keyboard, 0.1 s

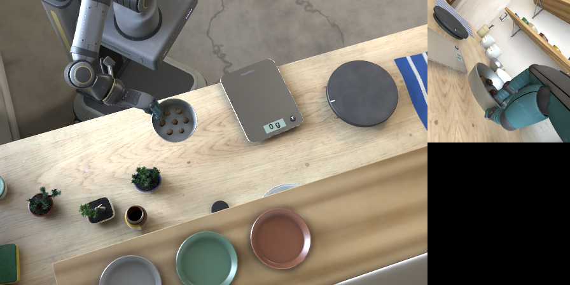R -106 1325 520, 36 92 -13, 88 -38 -28, 0, tips 13 33 104, 17 43 105, 2 44 105. Camera 2375, 3 95 32, 100 -3 0

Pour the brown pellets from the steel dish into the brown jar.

> a8 r6 s9 e5 j1
